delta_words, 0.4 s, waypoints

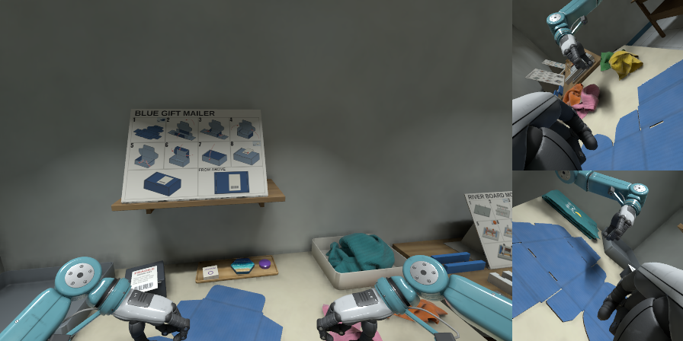R 170 454 356, -25 97 3, -96 -25 11, 16, tips 17 25 106, 17 69 108, 6 43 74. L -182 454 355, 24 97 4, -96 25 -12, 16, tips 17 -25 107, 17 -69 108, 6 -43 74. Base. Head 0 13. Camera 1380, 0 23 97, 100 0 0

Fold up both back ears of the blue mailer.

R left 1 tipaway 0 open 1t500500500i500500500m500500500 L right 0 tipaway 0 open 1t500500500i500500500m500499500 B496602442
